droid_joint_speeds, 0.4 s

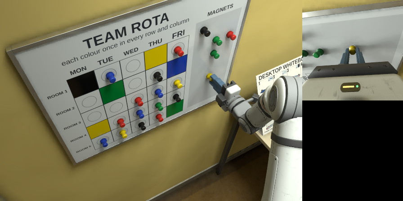R joints 17 39 119 -39 -72 -76, 704 -62 1107, 94 33 0, -1 1 -100, 20. Torso joints 576. Camera 19 246 1880, 63 -5 -78, -13 -99 -4

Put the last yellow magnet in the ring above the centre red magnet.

[0.04, -0.04, 0.10, -0.03, -0.06, -0.03, 1.00, 0.000]
